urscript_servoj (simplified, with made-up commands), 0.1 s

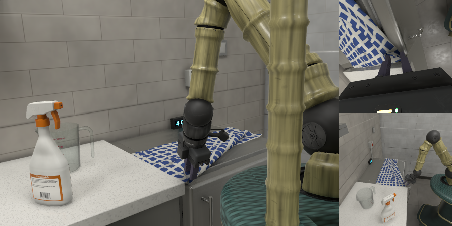R joints -26 34 13 140 51 -24 56, 411 199 36, 41 4 -91, -87 -28 -41, 26. Torso joints 683. Camera -432 353 401, 97 -11 -21, -13 -99 -5
servoj([-0.4491, 0.6005, 0.2192, 2.4377, 0.8953, -0.4225, 0.9693])
rq_move(195)
set_torso([0.683])

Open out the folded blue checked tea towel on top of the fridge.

servoj([-0.4363, 0.5977, 0.2291, 2.4502, 0.8808, -0.4272, 0.9811])
